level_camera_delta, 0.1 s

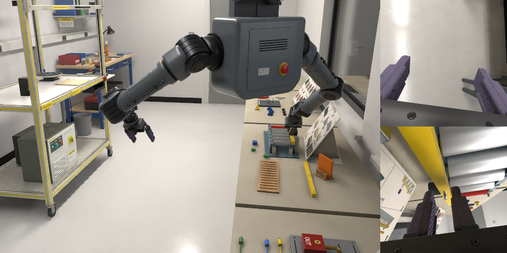R 609 711 2109, 14 68 72, -99 2 17, 25. L -231 615 1688, 31 85 43, 92 -16 -35, 94. Base. Camera 1657, 0 31 95, 100 0 0

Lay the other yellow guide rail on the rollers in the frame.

R499473498 L500500500 B500500500
